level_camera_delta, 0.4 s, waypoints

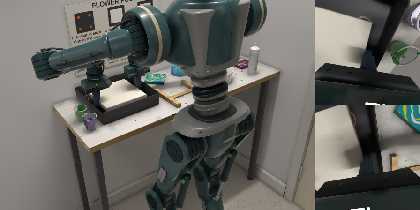R -111 711 1380, 2 100 3, 83 -3 56, 0. L -287 713 1247, -7 100 6, -82 -2 -58, 0. Base. Camera 758, -1 51 86, 100 3 0

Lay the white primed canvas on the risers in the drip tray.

R505501501499500502501 L497499498501501498501
